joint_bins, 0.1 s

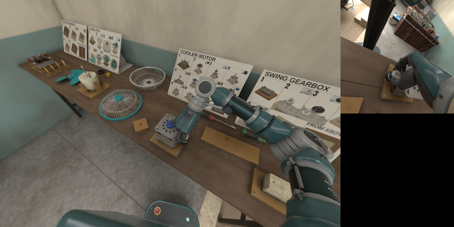R joints 68 30 -68 101 109 -96 -76, 397 -1 100, 1 -1 -100, -85 53 -1, 23, tips 16 27 124, 23 63 125, 7 67 125, -10 43 56, -22 42 51. Torso joints 641. Base. Camera 128 13 558, 63 13 -76, 20 -98 0

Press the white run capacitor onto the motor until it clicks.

128 128 128 128 128 128 128 66 128 127 128 128 130 128 128 130 128 128 128 128 128 128 128 128 128 128 128
